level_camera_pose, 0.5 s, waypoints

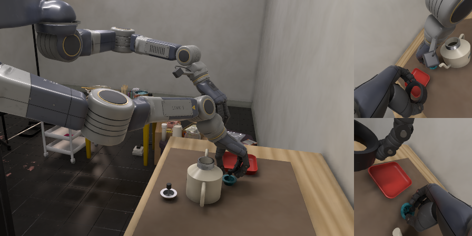R 183 483 833, 0 100 0, 98 0 18, 24, tips 15 28 124, 21 67 125, 3 67 125, -13 65 122, -28 68 109. L 132 381 969, 0 100 0, -82 0 57, 50, tips 15 -12 124, 23 -76 125, 6 -77 125, -10 -43 56, -22 -42 51. Base. Camera 1388, 2 36 93, 100 -5 0
R546621458500600500598500518024t500500500i500500500m500500500r500500500l500500500 L533595492500600500418500557050t500500500i500500500m500500500r500500500l500500500 B500500500

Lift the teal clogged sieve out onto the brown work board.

R544607458500600500600500497026t500498500i500501500m501500500r500503500l500502500 L533595492500600500418500557035t501473495i498512498m500513497
